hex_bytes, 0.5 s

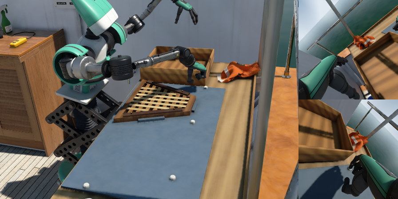R 197 770 1577, -1 100 0, 82 1 57, 17, tips 17 25 106, 17 70 108, 6 44 75, -10 40 66, -21 39 59. L 187 576 2001, 0 100 0, -95 0 32, 96, tips 15 12 123, 21 -106 124, 4 -106 125, -12 -107 122, -28 -104 102. Base. Camera 1677, -3 48 88, 100 6 0

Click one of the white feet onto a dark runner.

6D1A4694E816802948D1A800800800800800800800800800800800800800800800800800800800800800000800800800800800800800800800800800800800800800800800800
